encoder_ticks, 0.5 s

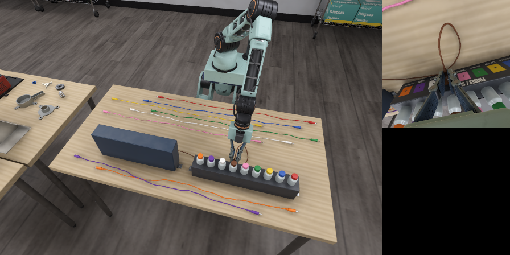R joints -37 42 -25 103 25 24 -1, 581 151 60, 28 -1 -96, 2 100 0, 11. Torso joints 331. Base. Camera 1171 133 936, -63 -19 -75, -26 96 -3
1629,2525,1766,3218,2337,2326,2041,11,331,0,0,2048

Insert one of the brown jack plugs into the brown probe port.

1637,2538,1767,3194,2337,2335,2041,0,331,0,0,2048
